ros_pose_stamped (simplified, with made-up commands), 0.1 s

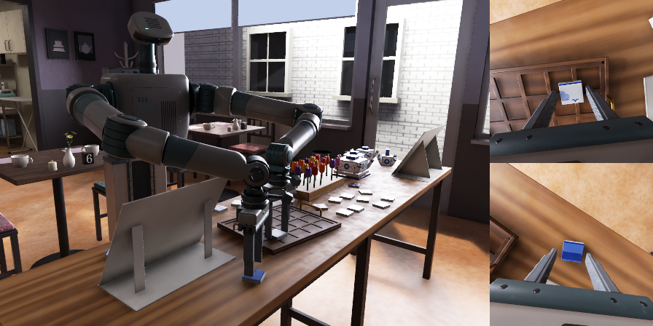R 708 -4 780, 0 0 -100, 57 -82 0, 68. L 569 205 773, 0 0 -100, 9 -100 0, 68. Base. Camera 1429 -588 1276, -77 59 -23, 61 80 1
right_pose: {position: {x: 0.7082, y: -0.0036, z: 0.7801}, orientation: {x: -0.955, y: -0.297, z: 0.001, w: 0.000}}
right_gripper: {position: 0.0680}
left_pose: {position: {x: 0.5695, y: 0.2050, z: 0.7726}, orientation: {x: -0.999, y: -0.047, z: 0.000, w: 0.000}}
left_gripper: {position: 0.0681}
base: {forward: 0.0000, left: 0.0000, turn_left: 0.000}

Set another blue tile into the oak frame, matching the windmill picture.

right_pose: {position: {x: 0.7081, y: -0.0036, z: 0.7801}, orientation: {x: -0.955, y: -0.297, z: 0.001, w: 0.001}}
left_pose: {position: {x: 0.5695, y: 0.2046, z: 0.7726}, orientation: {x: -0.999, y: -0.047, z: 0.000, w: 0.000}}
left_gripper: {position: 0.0364}
base: {forward: -0.0002, left: 0.0002, turn_left: 0.000}
